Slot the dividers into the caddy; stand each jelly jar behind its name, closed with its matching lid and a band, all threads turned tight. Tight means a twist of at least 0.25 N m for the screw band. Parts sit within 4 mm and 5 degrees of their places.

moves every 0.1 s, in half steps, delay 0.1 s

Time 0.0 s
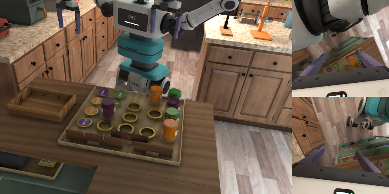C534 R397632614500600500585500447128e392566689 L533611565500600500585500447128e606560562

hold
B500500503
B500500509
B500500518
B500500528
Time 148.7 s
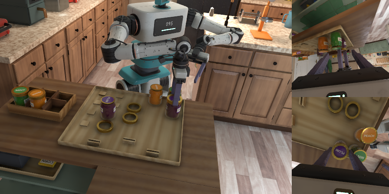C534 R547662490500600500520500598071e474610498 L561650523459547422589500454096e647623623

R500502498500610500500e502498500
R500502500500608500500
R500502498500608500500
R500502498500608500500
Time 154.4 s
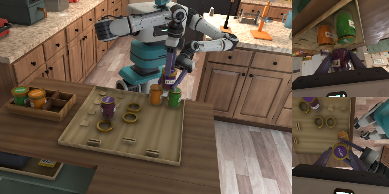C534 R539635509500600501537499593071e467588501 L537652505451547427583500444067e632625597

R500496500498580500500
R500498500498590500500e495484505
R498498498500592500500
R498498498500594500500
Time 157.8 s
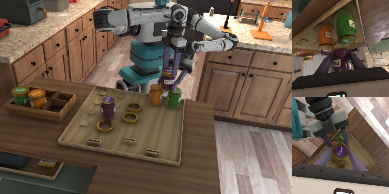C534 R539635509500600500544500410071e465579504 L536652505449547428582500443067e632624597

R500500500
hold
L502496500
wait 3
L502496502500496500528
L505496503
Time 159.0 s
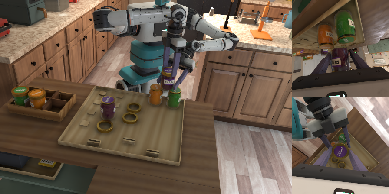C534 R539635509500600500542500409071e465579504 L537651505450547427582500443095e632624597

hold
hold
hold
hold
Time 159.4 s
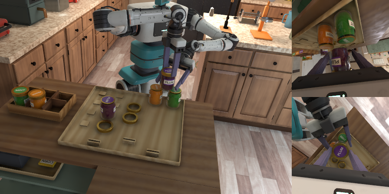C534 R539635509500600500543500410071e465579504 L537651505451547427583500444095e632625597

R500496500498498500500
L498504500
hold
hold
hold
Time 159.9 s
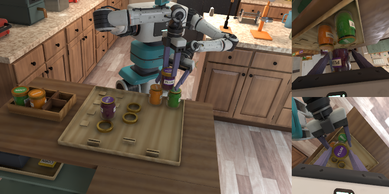C534 R539635509500600500543500410071e465579504 L537652505451547427583500444095e632625597

L511498518
R496498501502498498500 L525496536e528494534
R473498497501490492500 L536494554e542490551
R443496490500480486500 L542494566
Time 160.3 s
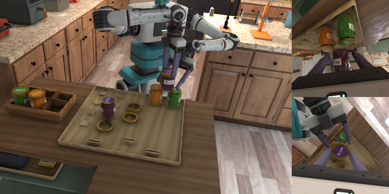C534 R538635509502600500545499411071e460580504 L541651511451547427583500444095e638624604

R407496480497464484500 L535496557
R380496475494452487500 L523496539
R366498475487446486500 L511498518
R364498478483444487500
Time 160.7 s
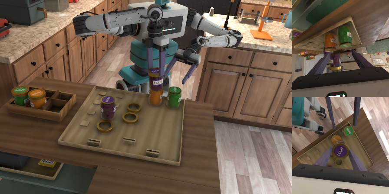C534 R516635504514599498569489428071e431594515 L548650522451547427583500444095e643623613

R368496477481444495500
R374496476480446504500
R378496477481446509500
R380496477480446512500e462556560 L500500500
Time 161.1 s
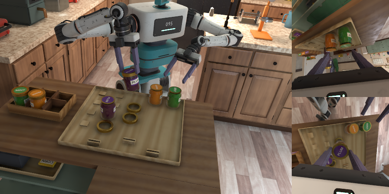C534 R487635499520598491591478466071e413609533 L548650522451547427583500444095e643623613

R380496477480446514500e469546556
R382496476482444515500e469524563
R382496476483444517500e469504566
R382494474483446519500e470492570
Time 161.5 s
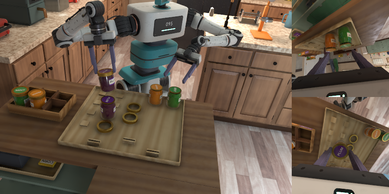C534 R460635495515598485598486510071e406616547 L548650522451547427583500444095e643623613

R382494474485448521500e477476563
R390500473489448520500e479464563
R415524470501458518500e488456535
R446546471513472516500e500456502
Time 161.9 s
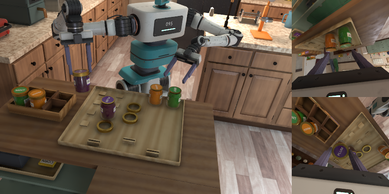C534 R435636489509598481588501548071e402609559 L547650522451547427583500444095e643623613

R477550474519486513500e508456474
R498540480520496511500e511466461
R506522489
R503506495502500502500
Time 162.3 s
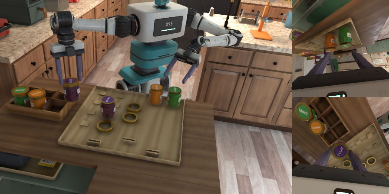C534 R431646485501600496582501557071e403602554 L548651522451547427583500444095e643623613

hold
hold
hold
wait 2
R483496497502500500500e500488502
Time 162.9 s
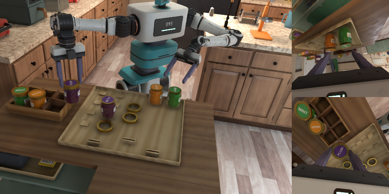C534 R431646484501600496582501557071e403602553 L548650522451547427583500444095e643623613

R464496490e501478504
R438498481502500502500e503468504
R421498478504500501500
R431500480502500502500
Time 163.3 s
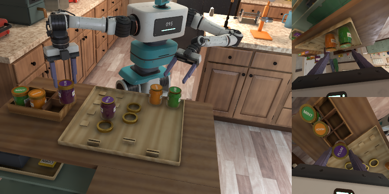C534 R420646481501600499582500557071e404597553 L548651522451547427583500444095e643623613

R455506486500500502500
R479518494
R494528499
R500532500
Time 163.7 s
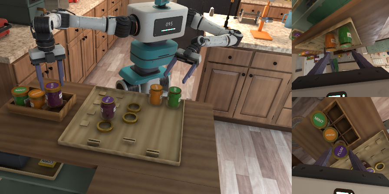C534 R411650479501600500582500557071e404597553 L548650522451547427583500444095e643623613

R500534502
R500532502
R500530500
R502522500
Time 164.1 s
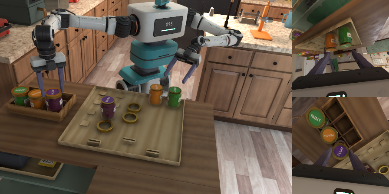C534 R411658479500600500582500557071e404597554 L548650522451547427583500444095e643623613

R502514502
R500508502
R500504500
hold
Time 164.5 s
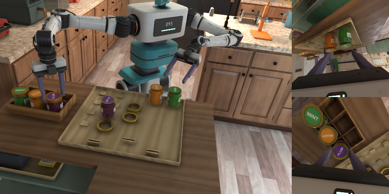C534 R412662479500600500582500557071e404597554 L548650522451547427583500444095e643623613

hold
R500502500500500500510
R500500500500500500509
hold
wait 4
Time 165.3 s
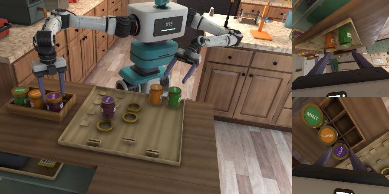C534 R412662479500600500582500557079e404597554 L548650522451547427583500444095e643623613

hold
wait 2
R500484500
R504468499500498500505
R519472495500486500500
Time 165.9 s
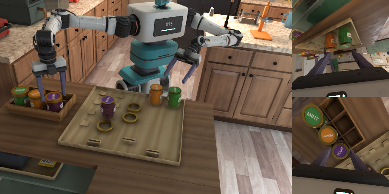C534 R412659479500600500582500557080e404597553 L548650522451547427583500444095e643623613

R538486487500470500500
R563506479500448502500
R585524473500432500500
R594532469500426500500
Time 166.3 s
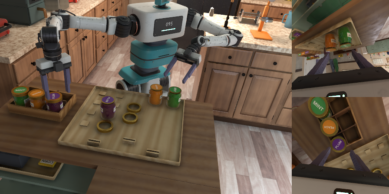C534 R423658475500600500561500579085e406598547 L548650522451547427583500444095e643623613

R596534469500424500500
R596534469500424500500
R596532469500424500500
R596532469500424498500
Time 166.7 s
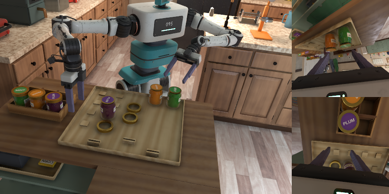C534 R444665468500600500507500600085e412603533 L548650522451547427583500444095e643623613

R594532469500426498500
R588530472498430500500
R581528475498436500500
R560520481500454498500
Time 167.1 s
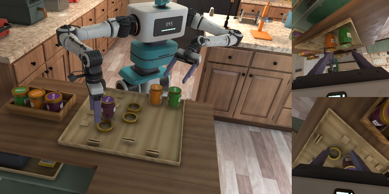C534 R464672461500600500452500588085e422610521 L548650522451547427583500444095e643623613

R534512488500472498500
R515504493498488500500
R504500497498498500500
hold
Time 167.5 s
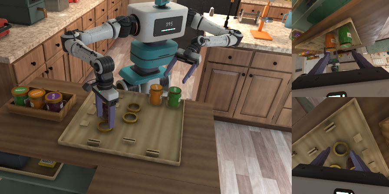C534 R471675459500600500437500577085e425611518 L548650522451547427583500444095e643623613

hold
R496520503
R494538503
R496538501
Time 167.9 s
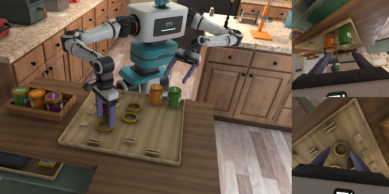C534 R471678459500600500437500578085e425612519 L548650522451547427583500444095e643623613

R500526500500500500478
R500514502
R500506500
hold
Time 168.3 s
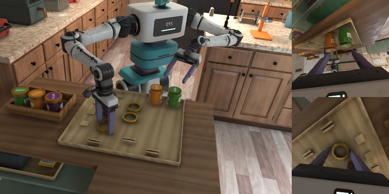C534 R471683459500600500437500577085e425612519 L548650522451547427583500444095e643623613

hold
hold
hold
hold
R500480500
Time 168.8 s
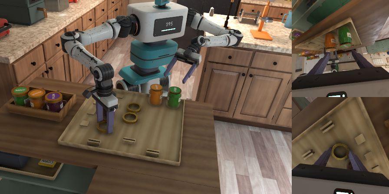C534 R471683459500600500437500577071e425612519 L548650522451547427583500444095e643623613

R500456500
R500424500e501486496
R500402502500496500500e503482495
R500404510500482500500
